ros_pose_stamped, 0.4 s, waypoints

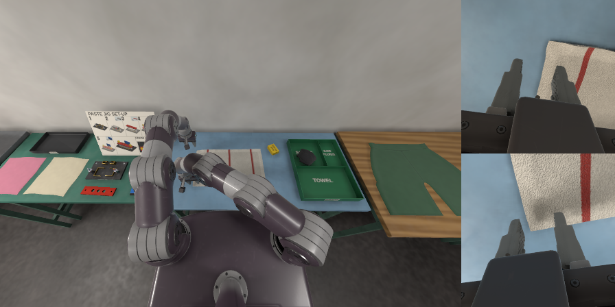R 386 217 39, 9 -7 -99, 5 -100 7, 38. L 607 252 108, 17 2 -98, 2 -100 -1, 38. Base. Head 0 56. Camera 15 3 877, 56 0 -83, 0 -100 0
right_pose: {position: {x: 0.3862, y: 0.2172, z: 0.0387}, orientation: {x: 0.998, y: 0.028, z: 0.044, w: 0.036}}
right_gripper: {position: 0.0381}
left_pose: {position: {x: 0.6069, y: 0.2516, z: 0.1080}, orientation: {x: -0.996, y: -0.008, z: -0.086, w: 0.007}}
left_gripper: {position: 0.0376}
base: {forward: 0.0000, left: 0.0000, turn_left: 0.000}
head: {pan: 0.001, tilt: 0.971}

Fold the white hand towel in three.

right_pose: {position: {x: 0.3876, y: 0.2149, z: 0.0105}, orientation: {x: 0.998, y: 0.028, z: 0.050, w: 0.039}}
right_gripper: {position: 0.0281}
left_pose: {position: {x: 0.6071, y: 0.2510, z: 0.1079}, orientation: {x: -0.996, y: -0.008, z: -0.086, w: 0.007}}
base: {forward: -0.0001, left: 0.0000, turn_left: 0.000}
head: {pan: 0.002, tilt: 0.972}
